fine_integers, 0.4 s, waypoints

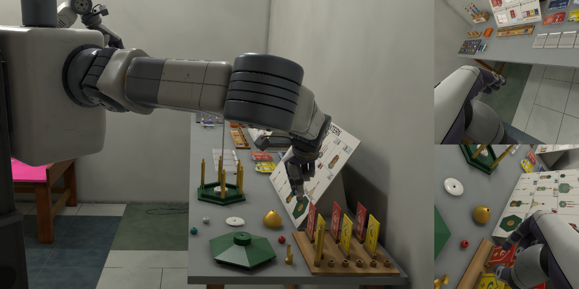R 441 -437 151, 13 -13 -98, 72 69 0, 11, tips 15 28 124, 15 66 125, 6 43 74, -10 40 66, -22 39 60. L 503 368 404, 0 0 -100, -100 0 0, 96, tips 15 12 123, 21 -106 124, 4 -106 125, -13 -107 122, -28 -104 102. Base. Camera -420 -868 528, 75 60 -27, 63 -77 4
44130,-43652,15125,11629,27320,-1009,1132,1491,2815,12425,1509,6588,12527,587,4307,7366,-1004,3994,6606,-2155,3866,6001,50256,36791,40399,22214,-22213,16,9600,1502,1198,12309,2112,-10565,12424,400,-10618,12530,-1256,-10691,12154,-2813,-10441,10220,0,0,0

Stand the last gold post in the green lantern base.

41548,-51474,13706,10179,27615,-1095,1171,1483,2751,12419,1490,6552,12518,570,4328,7358,-1009,3989,6596,-2130,3860,6005,50286,36787,40388,22217,-22216,-4,9600,1502,1198,12309,2112,-10565,12424,400,-10618,12530,-1256,-10691,12154,-2813,-10441,10220,2,1,3
